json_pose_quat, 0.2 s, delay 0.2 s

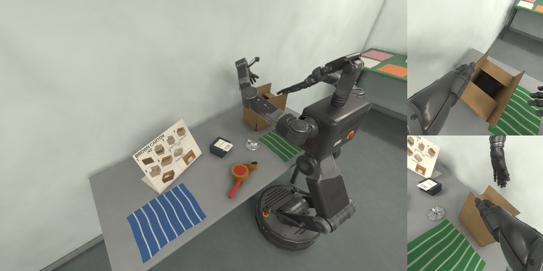R 322 -123 1117, -7 21 -97, 93 37 1, 30, tips 56 104 75, 27 143 97, 5 153 102, -17 145 97, -40 123 85. L 562 -22 1152, -56 -22 -80, -74 58 35, 30, tips 56 -104 74, 27 -144 97, 4 -154 101, -18 -145 97, -40 -123 85. Base. Camera -389 914 1876, 67 -33 -67, -50 -86 -8
{"right": {"position": [0.322, -0.123, 1.117], "rotation": [0.090, -0.556, -0.824, -0.067], "gripper": 0.030, "thumb": [0.056, 0.104, 0.075], "index": [0.027, 0.143, 0.097], "middle": [0.005, 0.153, 0.102], "ring": [-0.017, 0.145, 0.097], "little": [-0.040, 0.123, 0.085]}, "left": {"position": [0.562, -0.022, 1.152], "rotation": [0.314, 0.459, -0.830, -0.039], "gripper": 0.030, "thumb": [0.056, -0.104, 0.074], "index": [0.027, -0.144, 0.097], "middle": [0.004, -0.154, 0.101], "ring": [-0.018, -0.145, 0.097], "little": [-0.040, -0.123, 0.085]}, "base": [0.000, 0.000, 0.000]}

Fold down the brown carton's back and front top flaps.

{"right": {"position": [0.320, -0.110, 1.107], "rotation": [0.116, -0.572, -0.811, -0.048], "thumb": [0.056, 0.103, 0.075], "index": [0.027, 0.143, 0.098], "ring": [-0.017, 0.145, 0.098]}, "left": {"position": [0.576, -0.017, 1.139], "rotation": [0.241, 0.421, -0.873, -0.055], "little": [-0.040, -0.123, 0.086]}}
